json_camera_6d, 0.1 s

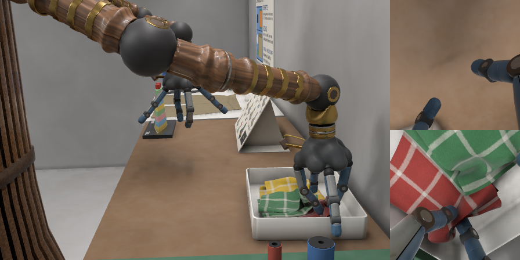R 312 186 1079, 9 96 26, 99 -8 -6, 1, tips 0 -9 180, 116 0 177, 0 12 182, -115 0 177. L -37 -34 1500, 4 97 25, -30 -23 93, 70, tips 0 45 179, 144 0 159, 0 -45 179, -146 0 158. Base. Camera 522, -4 -97 -26
{"right": {"position": [0.312, 0.186, 1.079], "rotation": [0.041, -0.261, 0.965, 0.995, -0.081, -0.064], "gripper": 0.001, "thumb": [0.000, -0.009, 0.180], "index": [0.116, 0.000, 0.177], "middle": [0.000, 0.012, 0.182], "ring": [-0.115, 0.000, 0.177]}, "left": {"position": [-0.037, -0.034, 1.500], "rotation": [-0.953, 0.115, -0.282, -0.301, -0.228, 0.926], "gripper": 0.070, "thumb": [0.000, 0.045, 0.179], "index": [0.144, 0.000, 0.159], "middle": [0.000, -0.045, 0.179], "ring": [-0.146, 0.000, 0.158]}, "base": [0.000, 0.000, 0.000]}

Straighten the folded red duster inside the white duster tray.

{"right": {"position": [0.311, 0.172, 1.072], "rotation": [0.041, -0.262, 0.964, 0.995, -0.079, -0.063], "gripper": 0.000, "thumb": [0.000, 0.019, 0.161], "index": [0.116, 0.000, 0.176], "middle": [0.000, -0.031, 0.150], "ring": [-0.115, 0.000, 0.178]}, "left": {"position": [-0.037, -0.034, 1.500], "rotation": [-0.953, 0.115, -0.281, -0.301, -0.228, 0.926], "gripper": 0.070, "thumb": [0.000, 0.045, 0.179], "index": [0.147, 0.000, 0.157], "middle": [0.000, -0.044, 0.179], "ring": [-0.145, 0.000, 0.157]}, "base": [0.000, 0.000, 0.000]}
